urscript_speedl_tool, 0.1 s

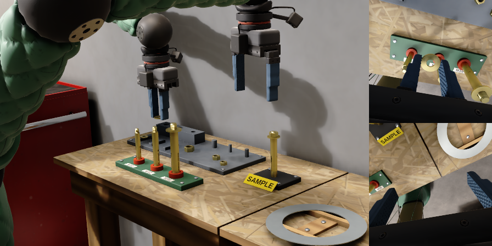R 129 256 1199, 0 100 0, 44 0 -90, 110. L -80 374 1511, 0 100 0, 65 0 -76, 29. Camera 506, -1 26 97, 100 5 0

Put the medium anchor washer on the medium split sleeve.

speedl(in_tool([0.000, 0.000, 0.000, 0.00, 0.00, 0.00]), a=5) # right
rq_move(0) # right
speedl(in_tool([-0.112, 0.087, -0.036, 0.00, 0.00, 0.00]), a=5) # left
rq_move(255) # left
